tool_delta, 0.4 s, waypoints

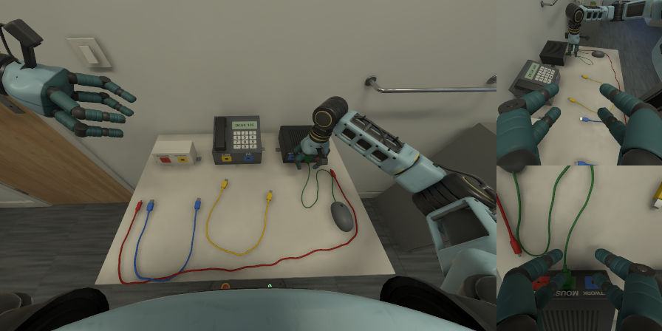R 216 486 378, 1 100 3, -100 1 -2, 40, tips 19 -28 131, 19 28 131, -19 26 131, -19 -26 131. L -249 199 275, 81 57 11, 16 -2 -99, 51, tips 19 33 131, 19 -34 131, -19 -34 131, -19 34 131. Base. Head -2 53. Camera 571, 0 80 60, 100 0 0

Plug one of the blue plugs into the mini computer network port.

R557639495475442501503t500499500i500502500m500504500r500496500 L500500500500500500501t500500500i500500500m500500500r500500500 B500500500 E499499
